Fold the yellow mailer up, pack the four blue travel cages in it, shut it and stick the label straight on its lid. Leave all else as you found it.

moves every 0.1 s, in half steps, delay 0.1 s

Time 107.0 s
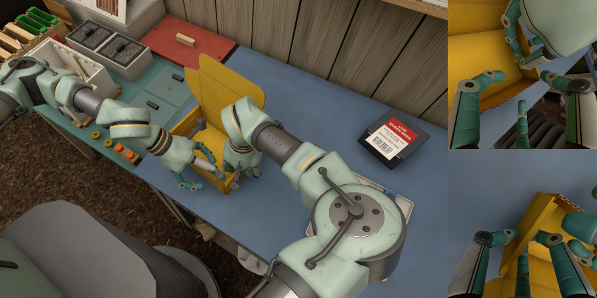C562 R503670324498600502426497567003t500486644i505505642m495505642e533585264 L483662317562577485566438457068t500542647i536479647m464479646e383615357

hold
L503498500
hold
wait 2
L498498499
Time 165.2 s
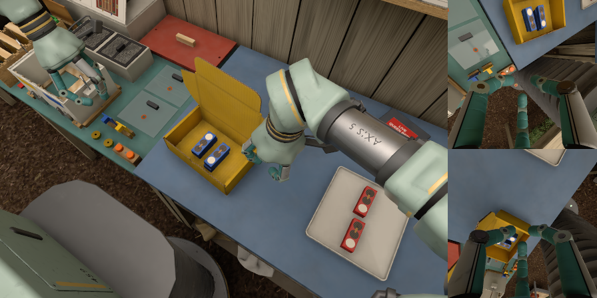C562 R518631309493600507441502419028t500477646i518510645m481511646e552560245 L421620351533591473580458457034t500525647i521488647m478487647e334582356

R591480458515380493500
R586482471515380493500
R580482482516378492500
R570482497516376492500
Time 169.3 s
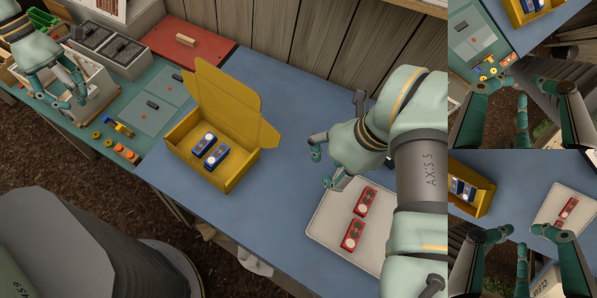C562 R544626304487599511574517435034t500475646i522513646m478512647e525563232 L409621348529591469574458447034t500525647i521488647m478487647e323581365

R473492527521440488500 L535486533530528497500
R458490544529416484500 L560482557538548489500
R451490553532410484500 L575480570536560482500
R443490560533410482500 L588484580531570478500
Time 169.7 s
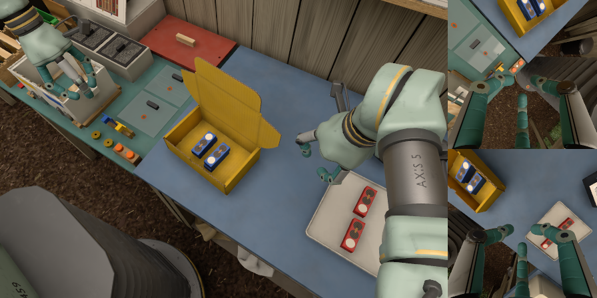C562 R540625309488598518592517465034t500475646i522513646m478512647e525563231 L416619355527594478561466429034t500525647i521488647m478487647e329579367

R438492564533410482500 L597486584529572477500
R438498561533410482500 L607492581529574477500
R443504557532410484500 L613498576529574474500
R452512544533410485500 L617510564529574474500
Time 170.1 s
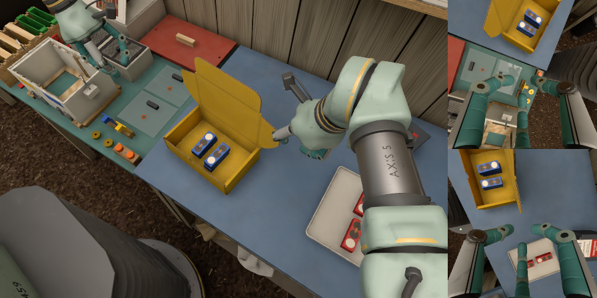C562 R530624321485594530598509520034t500475646i522513646m478512647e526566233 L432617370531593482522474406034t500525647i521488647m478487647e343576370

R463514533532414484500 L620520553529574474500
R477510518523440489500 L614530537531574475500
R490504507512468494500 L605536520529572477500
L585538506528564479500
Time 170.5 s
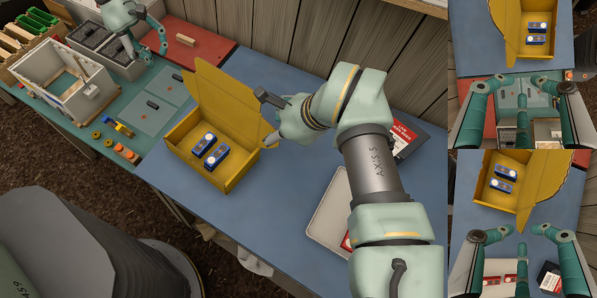C562 R524627327477590537579495561034t500475646i522513646m478512647e526571235 L453621379536591482476490403034t500525647i522488647m478487647e361577371

R497498498 L566534499521554481500
L538520496515534486500
hold
L502500497
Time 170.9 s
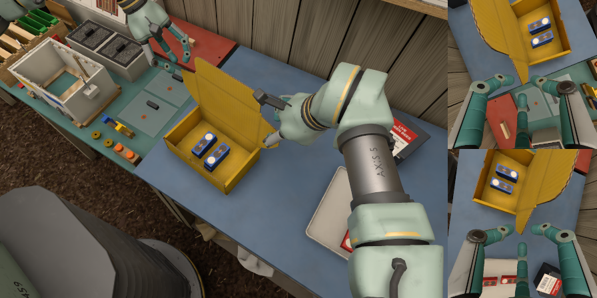C562 R524627327477590537578494563034t500475646i522513646m478512647e526572235 L464626379540590482449505414034t500525647i521488647m478487647e372581371

hold
L498498499500500500500
hold
hold
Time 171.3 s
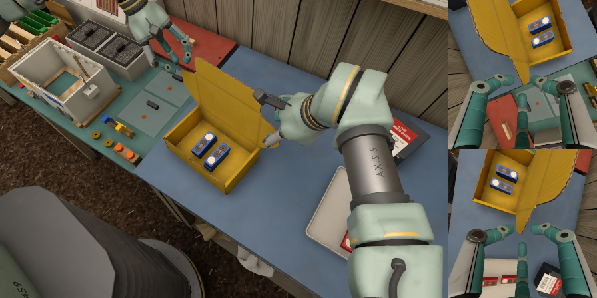C562 R524627327477590537578494562034t500475646i522513646m478512647e526572235 L464627379540590482448506415034t500525647i521488647m478487647e372581371

hold
hold
R497496498 L497496498
R496496499 L495496496
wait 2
R497498498
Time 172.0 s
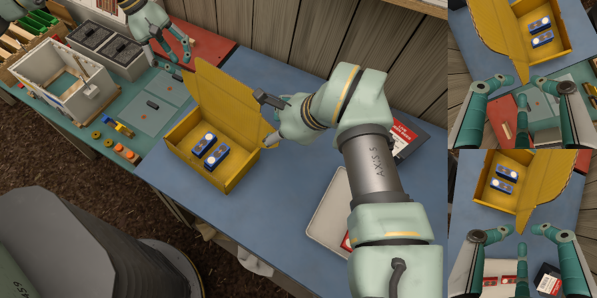C562 R523627327477590537578494562034t500475646i522513646m478512647e526572235 L464626379540590482448506415034t500525647i521488647m478487647e372581371

hold
hold
R495510504501498498500 L509518494503506500500
R492524511501496498500 L519538491507512498500
R490536517501494498500 L524554488508516496500
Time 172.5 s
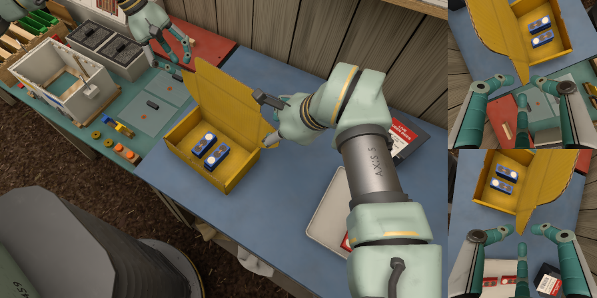C562 R523627327477590537578494563034t500475646i522513646m478512647e526572235 L464628379540590482447507415034t500525647i521488647m478487647e372581371

R490540520501494498500 L523550489509516494500t500495500i496502500m505503500
R488536516502494497500 L514534491508512496500
R489530512 Lt500494500i496502500m506503499
Lt500494500i496502500m506503499
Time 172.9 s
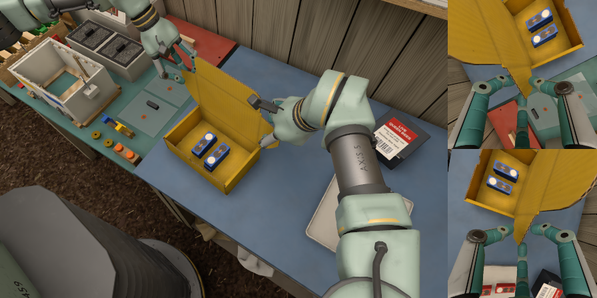C562 R522634331477590537575493566034t500475646i522513646m478512647e526576238 L468636378540590483440512421026t500520647i519489647m482489647e375586371

R494506501 L497496498t500495500i496502500m505503500
Lt500494500i496502500m504503500
Rt500503500i497498500m504498500 Lt500494500i496503500m504503500
Rt500504500 Lt500495500i496503500m505503500
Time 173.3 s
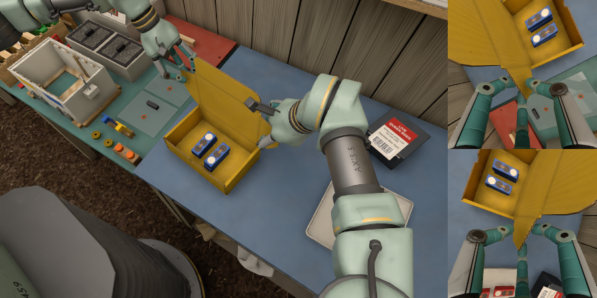C562 R521636331477590537575492566034t500475646i522513646m478512647e526577239 L468636378541590483440512421015t500514647i515491647m487492647e375586371

Rt500504500i497498500m504498500 Lt500494500i496503500m505503500
Rt500504500i496498500m504497500 Lt500494500i495503500m505503500
Rt500504500m504497500 Lt500500499i495503499m506504499
Rt500504500i496498500m504497500 Li494503499m507505499
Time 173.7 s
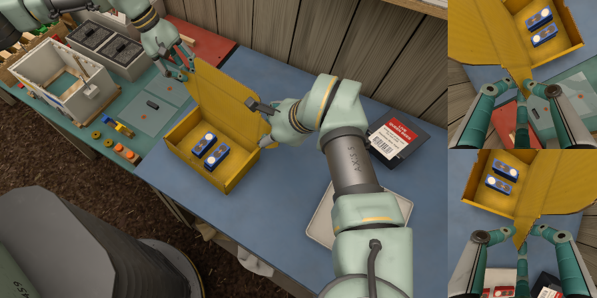C562 R521636332477590537575492566024t500480646i518510646m483510647e526577239 L468636378541590483440512421007t500509648i511493648m490493648e375586371

Rt500504500i496498500m505497499 Li494504499
Rt500504500i496498500m505497499 Li495504499
Rt500504500i496498500m505498500 Lt500494497i495503496m507505495
Rt500504500i496498500m504498500 Lt500487494i486508490m516510489
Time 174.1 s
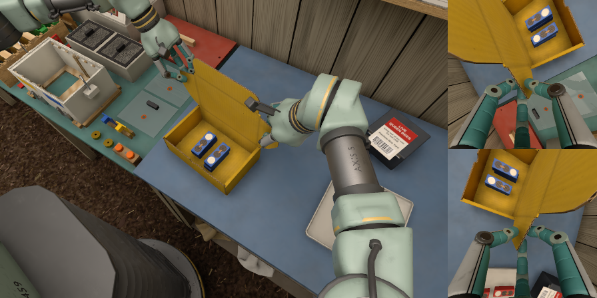C562 R521636332477590537575492566014t500485646i514508646m488507646e526577239 L468636378541590483440512421003t500512647i507496648m494496649e375586371

Rt500504500i496498500m504498500 Lt500480489i479512483m524514481
Rt500504500i496497500m504497500 Lt500479488i477513482m525514480
Rt500499500i496497500m504497500 Lm524515480
Rt500499500i496497500m505496499 Lt500481489
